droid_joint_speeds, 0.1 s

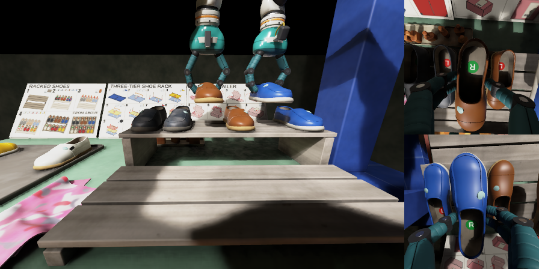R joints 135 50 -106 58 -60 87 120, 640 -187 226, 0 1 -100, -2 100 1, 48, tips 0 -33 146, 12 32 146, -12 31 146. L joints 125 29 -71 56 -94 94 -34, 640 -13 226, 21 0 -98, 2 -100 0, 48, tips 0 33 145, 12 -32 146, -12 -34 147. Torso joints 389. Base. Head 0 15. Camera 189 0 202, 97 0 -26, 0 -100 0

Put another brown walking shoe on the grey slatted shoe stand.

[-0.19, 0.06, -0.01, 0.26, -0.08, -0.31, 0.09, 0.74, 0.000, 0.000, 0.000, 0.000, 0.000, 0.000, 0.000, 0.000, 0.000, -0.25, 0.04, -0.08, 0.26, -0.10, -0.23, 0.16, 0.74, 0.000, 0.000, 0.000, 0.000, 0.000, 0.000, 0.000, 0.000, 0.000, 0.000, 0.000, 0.000, 0.00, 0.00, 0.00]
